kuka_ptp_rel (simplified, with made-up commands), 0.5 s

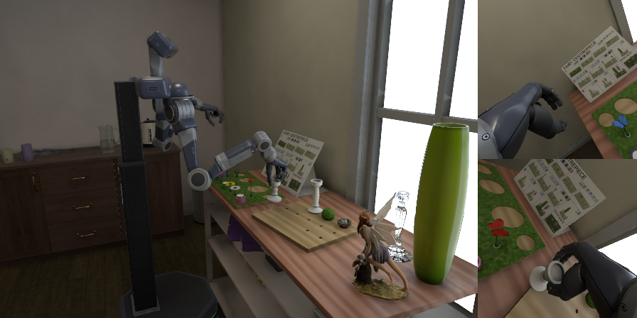R joints 66 29 -47 97 46 -86 -35, 475 -319 142, 0 0 -100, 89 46 0, 43, tips 15 18 124, 24 75 125, 7 76 126, -10 41 57, -22 42 52. L joints 83 38 -47 135 55 -92 3, 402 300 334, 34 -4 -94, -93 11 -34, 28, tips 15 -26 124, 23 -68 125, 6 -69 125, -10 -41 66, -21 -39 59. Torso joints 652. Base. Camera -204 -1652 638, 34 90 -25, 93 -36 -2

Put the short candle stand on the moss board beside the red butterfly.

R: PTP_REL {A1 -14.66, A2 4.04, A3 -3.47, A4 -3.99, A5 2.46, A6 3.48, A7 1.28}
R: GRIP(28.0)
R: SET_ring({ring_x 0.5, ring_y 1.5, ring_z -1.5})
R: SET_little({little_x -0.6, little_y 0.8, little_z -1.6})
L: PTP_REL {A1 0.03, A2 0.03, A3 0.05, A4 0.07, A5 0.07, A6 -0.05, A7 0.04}
L: GRIP(28.1)
